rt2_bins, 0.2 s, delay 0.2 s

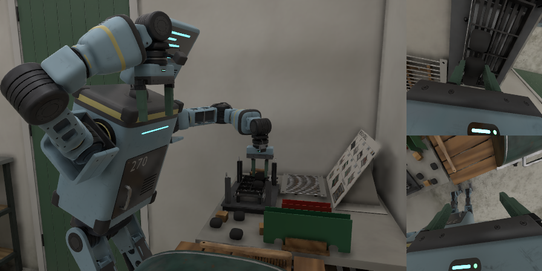R 325 -266 441, 0 0 -100, 0 -100 0, 110. L 425 379 112, 0 0 -100, -99 -14 0, 41. Base. Camera 772 -968 532, -41 90 -18, 91 41 -2

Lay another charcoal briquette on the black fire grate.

0 128 128 128 128 128 128 0 128 127 120 128 128 128 167 128 128 128
